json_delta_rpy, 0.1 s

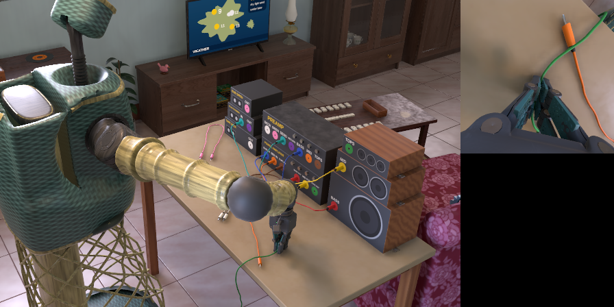R 520 -481 20, -1 0 -100, -31 95 0, 2. Base. Camera -526 -1670 1350, 49 70 -52, 83 -56 1

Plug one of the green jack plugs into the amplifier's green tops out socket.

{"arm": {"grip": 0.00}}
